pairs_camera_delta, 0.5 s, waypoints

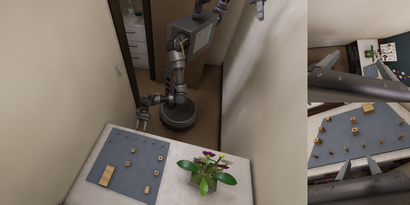R -101 199 1154, -18 98 8, -95 -20 23, 49. L 551 -439 746, 22 95 23, -61 32 -73, 110. Base. Camera 1096, -6 -60 -80

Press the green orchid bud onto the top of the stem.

R: position x=+0 y=+22 z=+15 rotation rx=+0.1 ry=+0.1 rz=+0.1 | L: position x=+0 y=+1 z=+0 | base forward=+0 left=+0 turn_left=+0.0
